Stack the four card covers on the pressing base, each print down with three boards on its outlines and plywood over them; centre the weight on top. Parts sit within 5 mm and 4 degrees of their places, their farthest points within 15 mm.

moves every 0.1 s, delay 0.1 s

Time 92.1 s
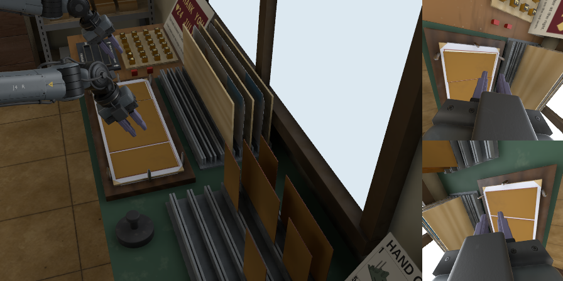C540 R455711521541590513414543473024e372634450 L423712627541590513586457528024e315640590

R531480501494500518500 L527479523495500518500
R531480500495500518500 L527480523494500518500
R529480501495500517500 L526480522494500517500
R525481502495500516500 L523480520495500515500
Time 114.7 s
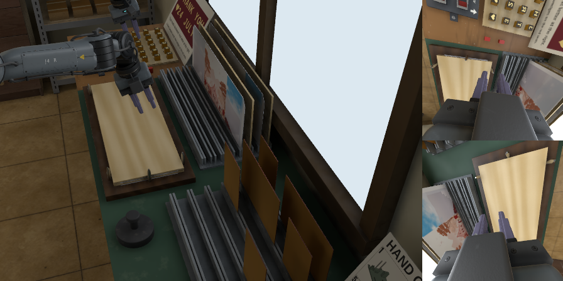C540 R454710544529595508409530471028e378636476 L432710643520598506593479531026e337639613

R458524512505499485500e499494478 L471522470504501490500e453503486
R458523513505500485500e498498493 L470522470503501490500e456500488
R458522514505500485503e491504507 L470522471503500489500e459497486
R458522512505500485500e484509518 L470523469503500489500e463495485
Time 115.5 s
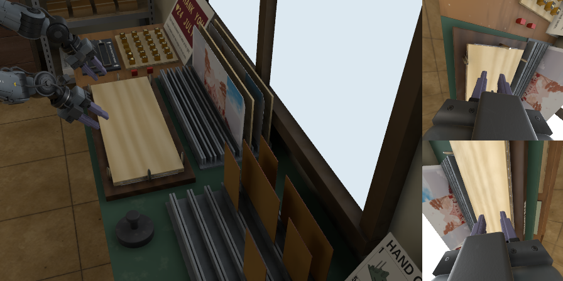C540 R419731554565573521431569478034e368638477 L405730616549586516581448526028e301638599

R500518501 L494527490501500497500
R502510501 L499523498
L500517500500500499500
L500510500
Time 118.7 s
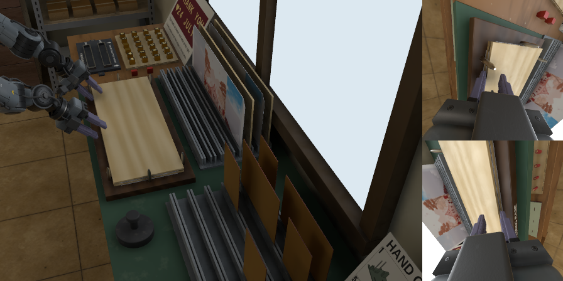C540 R417740555567571522432571479034e365640484 L403744610553583517579444525031e306639597

hold
L509495503
L509492503
L509490503
L509489503
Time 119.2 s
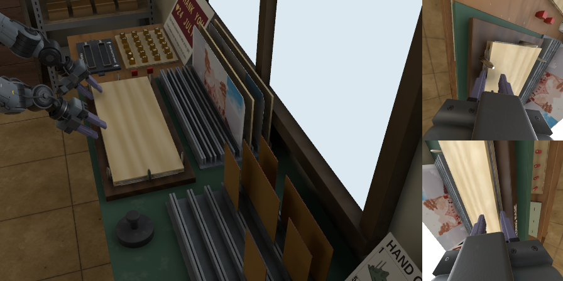C540 R417740555567571522432571479034e365640484 L403743610553583517579444525031e306638597

L509489503
L509489503e497500504
L509489503
L509490503
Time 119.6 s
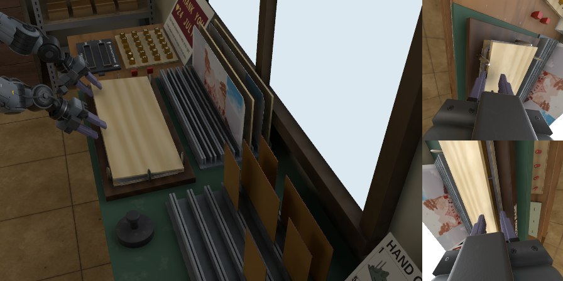C540 R417740555567571522432571479034e365640484 L403739610553583517579444525031e303638597

hold
hold
hold
R507501503 L508496503
R512502504
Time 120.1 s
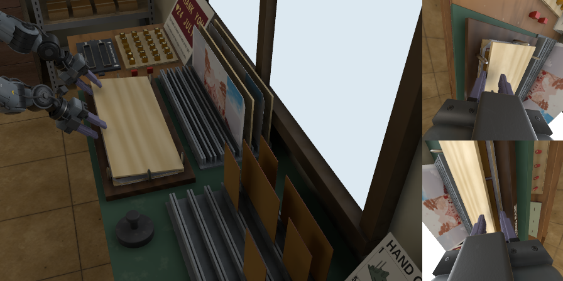C540 R417740555567571522432571479034e365640484 L403738610553583517579444525031e302638597

R514500505
R513499503
R509499502 L505497502
L500497501
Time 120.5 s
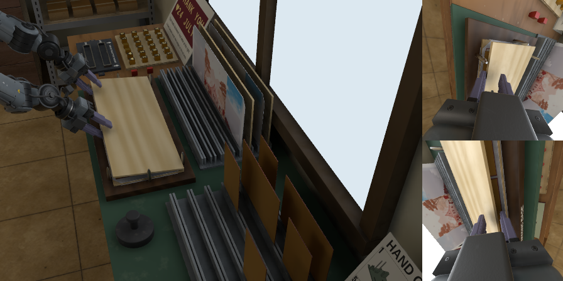C540 R421740556567571522433571479034e367640486 L403738610553583517579444525031e302638597

L494497498
L485498495
L479496494
L477494494
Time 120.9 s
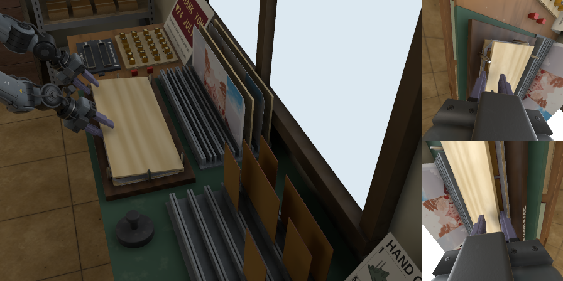C540 R422740557567571522432570478034e367640486 L400737609555582517578443525030e298637596

L481495494
L487496495
L494498498
hold
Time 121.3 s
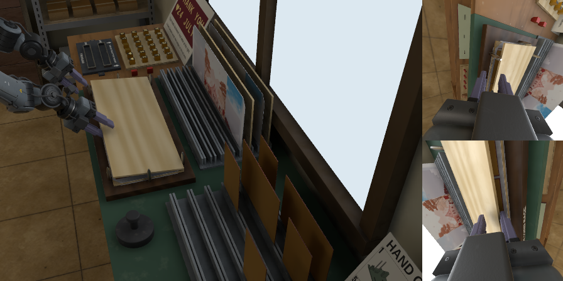C540 R422740557567571522432571478034e367640486 L391734607555582517578443525030e290634594

hold
L500500500
R501498501
R503493501e506499495
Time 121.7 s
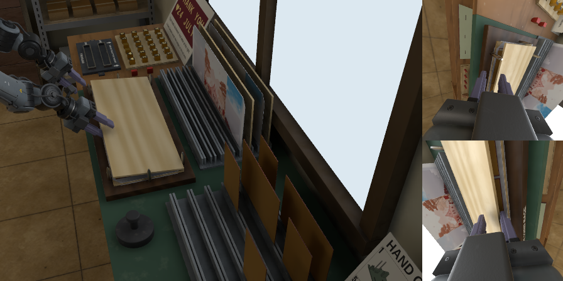C540 R422740557567571522432571478034e367640486 L391734607555582517578442525030e290634594

R505487502
R508480502
R510476503
R512475504
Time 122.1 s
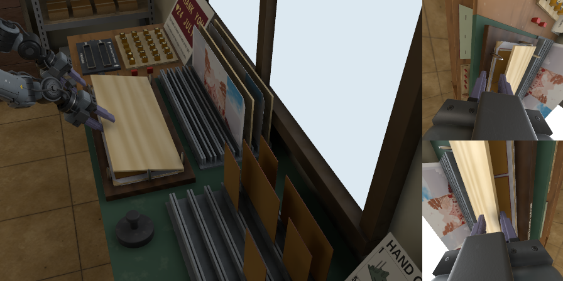C540 R424733557567571522432570478034e369639482 L391734607555582517578442525030e290634594

R514476504
R515477504e511496492
R515477504e512496493
R515479505e510497495
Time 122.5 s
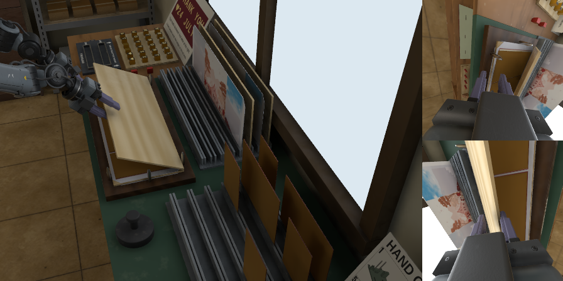C540 R429723559567571522432571478034e373638477 L391734607555582517578443525030e290634594

R513482504
R511484504
R509488503
R505493502
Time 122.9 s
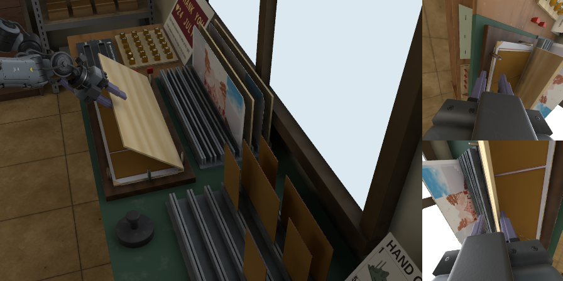C540 R434715561567571522433571479034e376636475 L391734607555582517578442525030e290634594

hold
hold
R500500500500500500466
hold
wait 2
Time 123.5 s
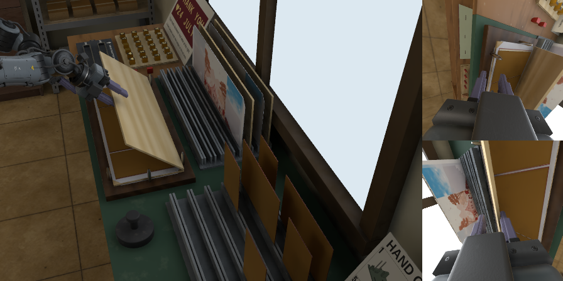C540 R435714561567571522433571479034e377636475 L391734607555582517578442525030e290634594

hold
hold
hold
R501500500
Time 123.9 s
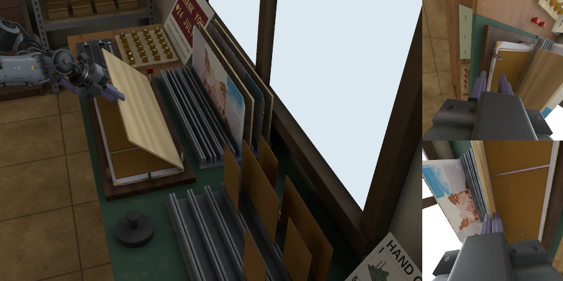C540 R435714561567571522433571478006e377636475 L391734607555582517578442525030e290634594

R501499500
R499494499
R498487499
R501478501500500502500
R505471503499500506500e510495490
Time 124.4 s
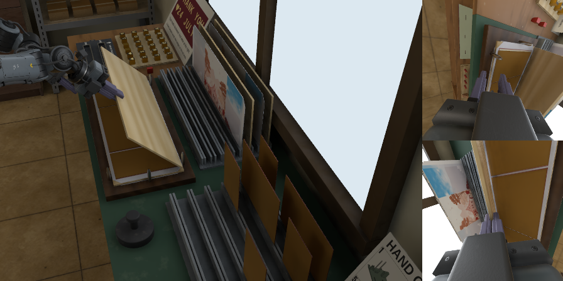C540 R434711560566572521431569478006e377636473 L391734607555582517578442525030e290634594

R512465504498500509500e512494492
R519463507498500511500e507497498
R525469509497500513500e497504512
R530477510496501513500
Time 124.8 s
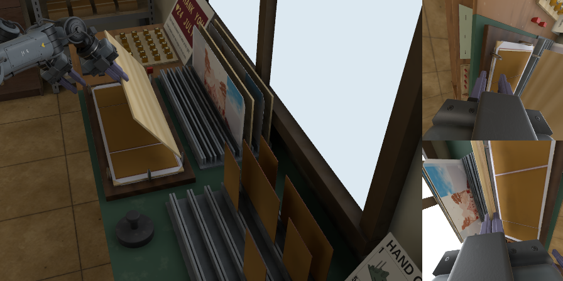C540 R440696563553583517421555474006e380634471 L391734607555582517578442525030e290634594

R532483510497501514500
R533486510497501514500
R531488508497501513500
R529487508497501511500
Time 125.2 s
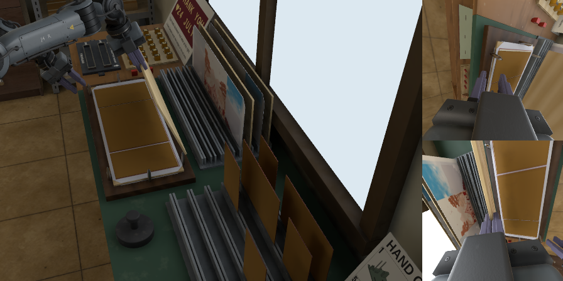C540 R454690567532594510410533471006e377638490 L391734607555582517578442525030e290634594

R520491506498501509500
R512494504500500505500
R505497502500500502500
R502498501
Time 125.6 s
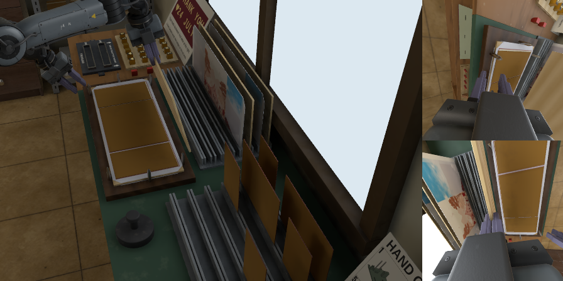C540 R462687569520598506407521470006e383636505 L391734607555582517578442525030e290634594

R501498500501500500500
hold
hold
L503499501499500502497
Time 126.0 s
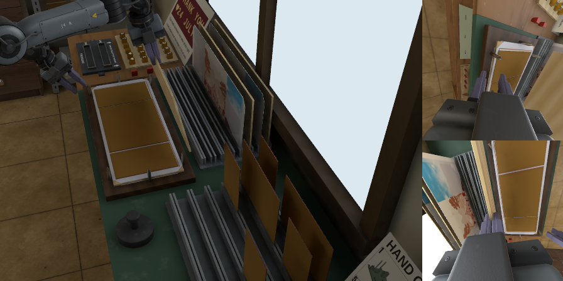C540 R462687569520598506407521470006e383635506 L391734607555582517578442525030e290634594

L506497502498500505490
L511495503497500509500
L515494504496500513485
L518493505496500515500
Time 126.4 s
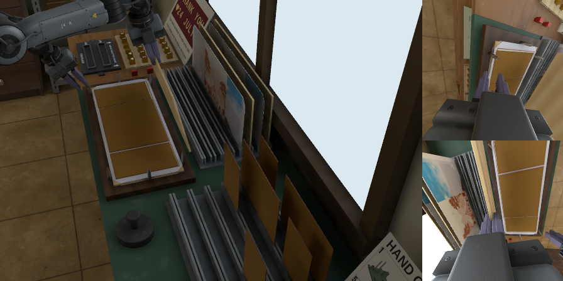C540 R462687569520598506407521470006e383635506 L394733608546588514583452527013e293635595

L521494506495500516496
L528501507495500517500
L535507508495500516500e560509514
L541511509495500516500e570504516
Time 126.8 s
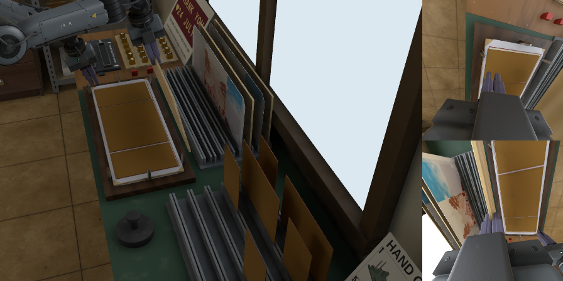C540 R462687569520598506407521470006e383635506 L405732611523597507592476529006e309639596

R500499501 L540514510495500516494
L535517507496500513500
L526521505497500509500
L514521503
